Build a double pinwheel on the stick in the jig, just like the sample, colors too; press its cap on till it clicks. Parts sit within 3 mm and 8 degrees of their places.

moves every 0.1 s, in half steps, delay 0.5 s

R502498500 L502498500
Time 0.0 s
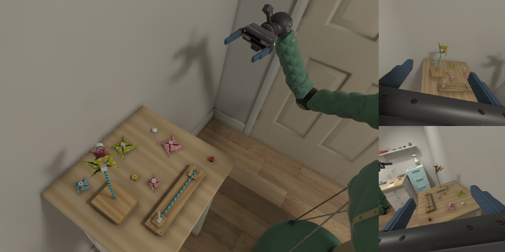C550 R557621427425511435435501576110e675713472 L525611260431519570572501570110e579720191

hold
R497498496
R489500494500500498500
R480502490497500496500
R473504485497500494500
R463508478497500493500
R454510474496500491500
R448512471496500491500e459486499
R443514466496500489500e456482502
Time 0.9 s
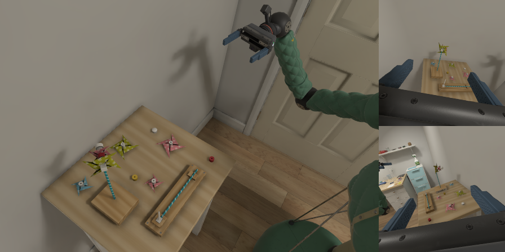C550 R554622426425511435435503576110e673713472 L525611260431519570572501570110e579720191

R435518459495500487500e449480499
R430520452495500487500e442480497
R427522448497502486500e440476497
R424528443499502484500e436472498
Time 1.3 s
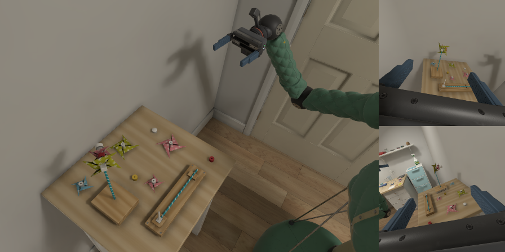C550 R543625420426515434435510575110e666711472 L525611260431519570572501570110e579720191

R421530437499502484500e434468496
R423534435501504484500e434464494
R424538433503506483500e434460494 L504496499
R424542431505506483500e432456494
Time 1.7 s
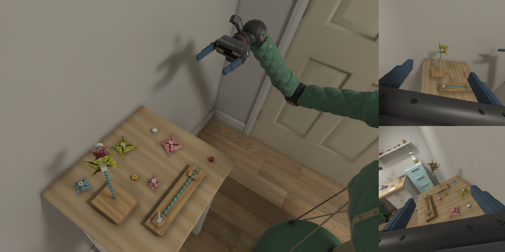C550 R527630410428521434437519575110e655706473 L525611260431519570572501570110e579720191

R424546431507506484500e431454492
R429548436507506484500e433450492
R432550440509508484500e435446492
R437552445512510486500e437446491
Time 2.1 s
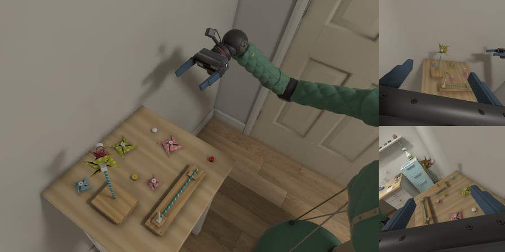C550 R509639396429531436442526577110e642698472 L525611259431519570572501570110e579720191

R439554448512510490500e439442491
R443556456514510489500e443442490
R447554465515510491500e447440490
R451552475515510493500e451442489
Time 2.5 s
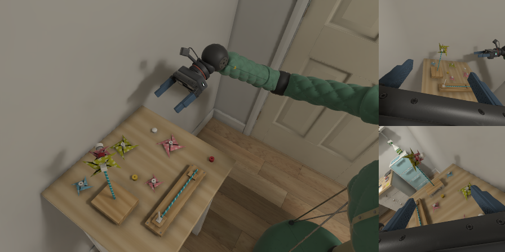C550 R495648384431541441448528581110e628688472 L524611259431519570572501570110e579720191

R454550484515512493500e455442488
R460546491515512495500e459446487
R463542499516510497500e463448489
R466540502516510497500e465450488
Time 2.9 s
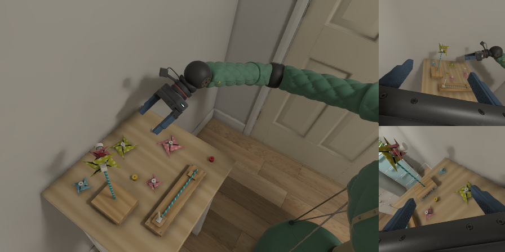C550 R482661374430552450456523587110e617675470 L525611259431519570572501570110e579720191

R469532508514510499500e469454487
R474528511512508500500e473458489
R479524516512508500500e478464490
R481520516510506500500e480468490
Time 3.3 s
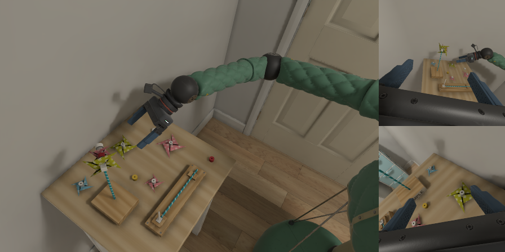C550 R472672372429559462464515592110e609663469 L525611259431519570572501570110e579720191

R485514515508506500500e482474489
R488508512508504500500e484480489
R492506510506504501500e486490488
R495502507e490494492
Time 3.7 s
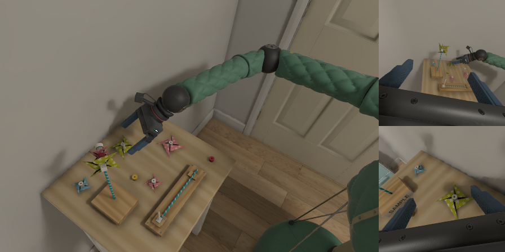C550 R466679374427563473470506595110e604653468 L525611259431519570572501570110e579720191

R501502504
hold
hold
hold
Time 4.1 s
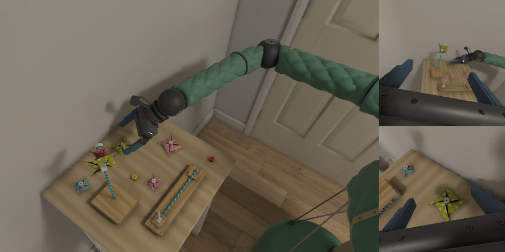C550 R462682377426564479473500596110e602648467 L525611259431519570572501570110e579720191

hold
hold
R504494501
hold
R504494501
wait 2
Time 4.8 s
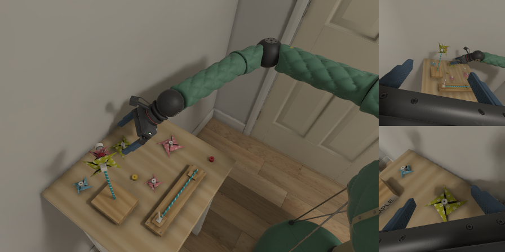C550 R462682377426564479473500596110e602647467 L525611259431519570572501570110e579720191

R500504500500500500473
R498514498502500500460
R496526499502500500460
R496530499500500500460
R498526502500500500460
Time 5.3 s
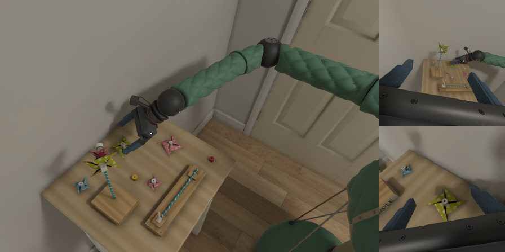C550 R462682377426564479473500596110e602647467 L525611259431519570572501570110e579720191

R500516502500500500478
R502506502
hold
R502500502
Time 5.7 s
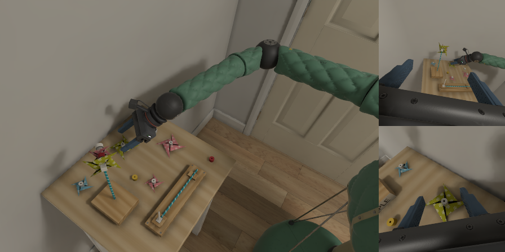C550 R461687377426565480473500596050e601650466 L525611259431519570572501570110e579720191

R502498502500500500481
hold
hold
hold
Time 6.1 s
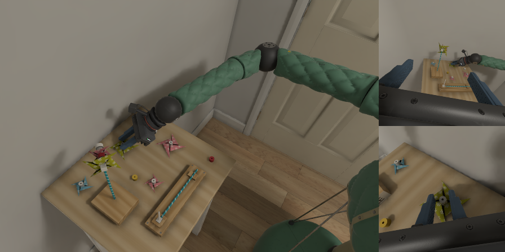C550 R461690377427565480473500596028e601651466 L525611259431519570572501570110e579720191

hold
R502496500500500500490
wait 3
R507486495
R515476483
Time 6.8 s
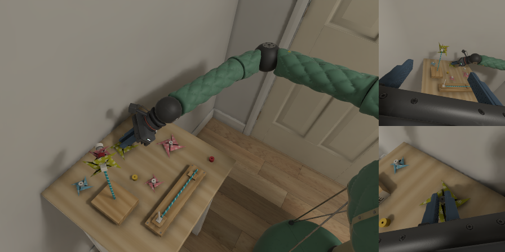C550 R461690377427565480473500596013e601651466 L525611259431519570572501570110e579720191

R528462462e488486492
R538454442500502500500e483484487
R547448426e476486478
R552452417e475492476
R553452415e473492473
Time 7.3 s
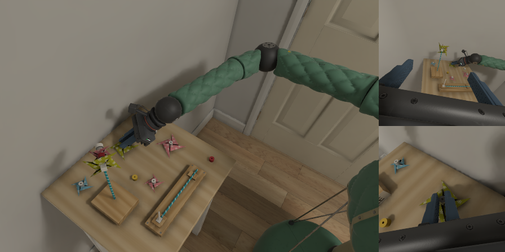C550 R462689376427565480473500596013e601651466 L525611259431519570572501570110e579720191

R553452415500502500500e470490469
R554454417e467486465
R554456417500502500500e467490463
R550460421e466490462
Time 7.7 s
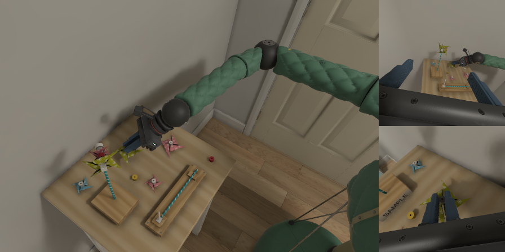C550 R471678360426565481474499597013e598647463 L525611259431519570572501570110e579720191

R547464426e466486460
R536472442
R527480460
R516490479
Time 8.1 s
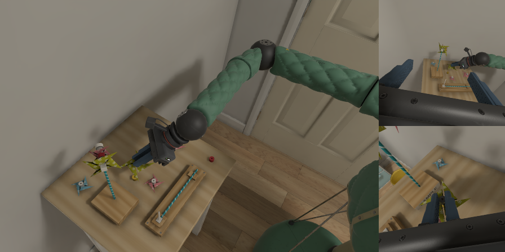C550 R482669342426565482476499597013e592644457 L525611259431519570572501570110e579720191

R510494488
hold
hold
hold
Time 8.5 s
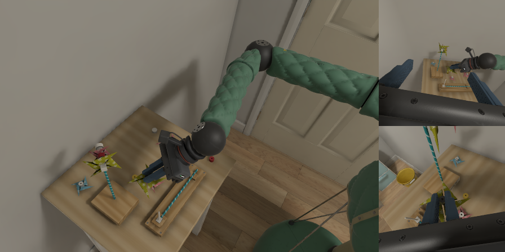C550 R489664329426565482476499597013e586641451 L525611259431519570572501570110e578720191

R508496488
R515494471
R527496446500502500500
R534498431
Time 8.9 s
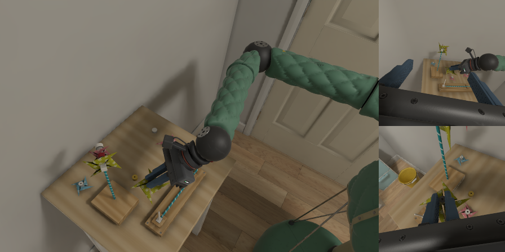C550 R490663328426565482476500597013e586641450 L525611259431519570572501570110e578720191

R531506435
R522510455e482510467
R516510475e488506478
R508504490
R504502497
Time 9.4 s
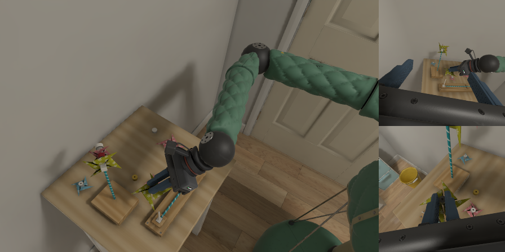C550 R494663317426565482476500597013e581642443 L525611259431519570572501570110e578720191

hold
hold
hold
hold
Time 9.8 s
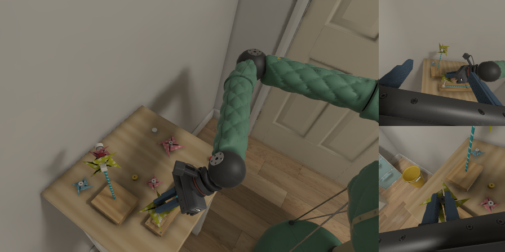C550 R497666311426565483477499597013e578643439 L525611259431519570572501570110e578720191

R502500502
R504502501
R504502501
R502504502
hold
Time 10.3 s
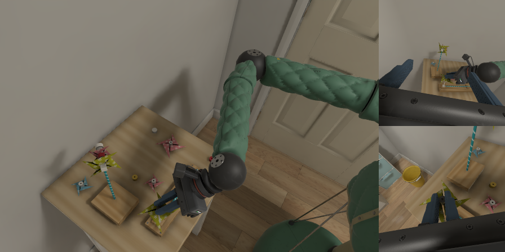C550 R497666310426565482476500597013e578643438 L525611259431519570572501570110e578720191

hold
hold
R504508501
R504522501
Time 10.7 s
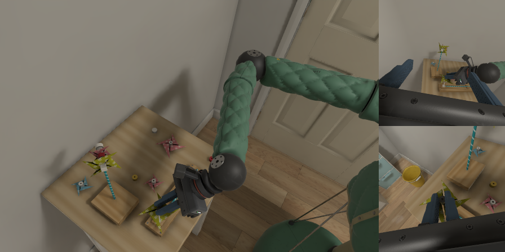C550 R497667310426565482476500597013e578643438 L525611259431519570572501570110e578720191

R502542502
R500552500
R502550500
R502538502e504522497
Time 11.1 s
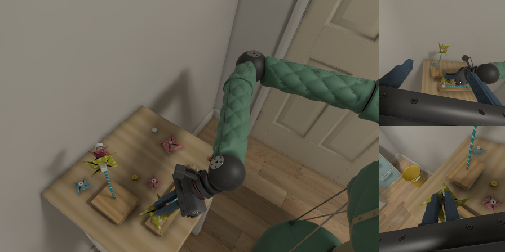C550 R497669310426565482476500597013e578644439 L525611259431519570572501570110e578720191

R504520501
R504506501500500500523
R502502502
hold
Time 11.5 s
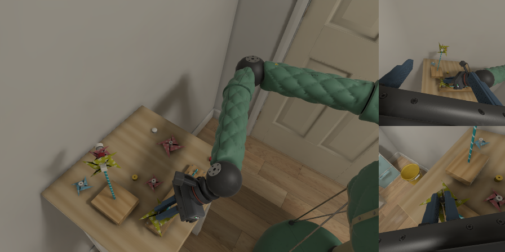C550 R497680310426565482476500597013e579651438 L525611259431519570572501570110e578720191

hold
hold
hold
R513490506
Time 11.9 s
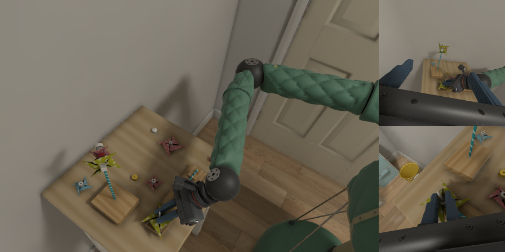C550 R497682310426565482476499597035e580652438 L525611259431519570572501570110e579720191

R525484512500500500511
R546486530
R564492549500498500521
R576500567500498498500e547500568
R577504575499500496505
R576506579501500496500
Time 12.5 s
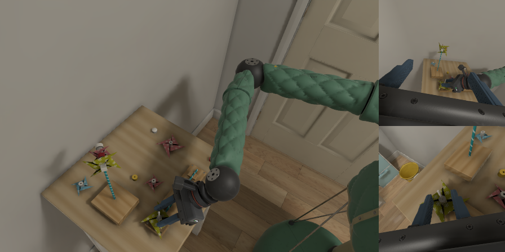C550 R499681311426565483477499597036e581652440 L525611259431519570572501570110e578720191

R572508580501498496500e567500575
R569506585501498496500e574492578
R566502589501498496500e582492580
R560500595501498496500e590492581
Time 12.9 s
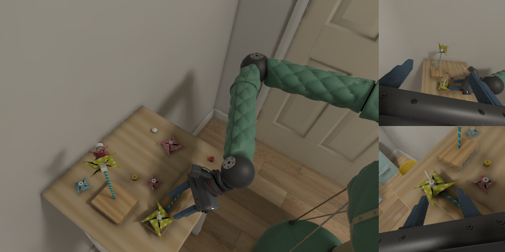C550 R514681324427566482476500597062e591652454 L525611260431519570572501570110e578720191

R554498594501498496500e594488576
R549498590e594486570
R542498582499500496500e588486559
R531504566e571492544
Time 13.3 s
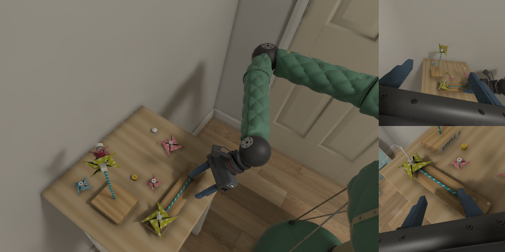C550 R527682339429568482475500597062e607651471 L525611259431519570572501570110e579720191

R520508543
R513510524
R506506511502500500500
hold
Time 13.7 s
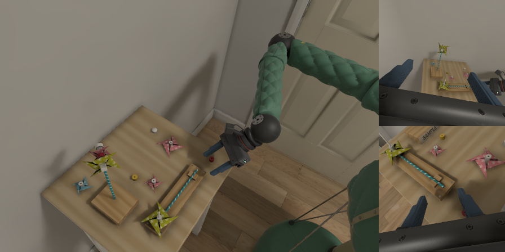C550 R539682361431570481474500597062e628647486 L525611259431519570572501570110e579720191

hold
hold
R498506500500500500490
R496516499500500500473
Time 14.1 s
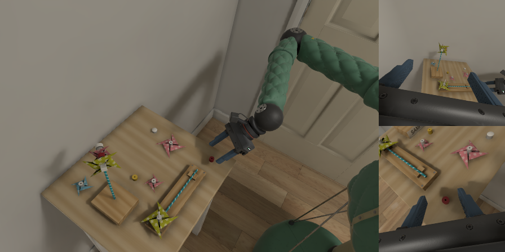C550 R542684367431570481474501597062e635647490 L525611259431519570572501570110e579720191

R494528499
R494532499500500500491
R496528501
R500520500
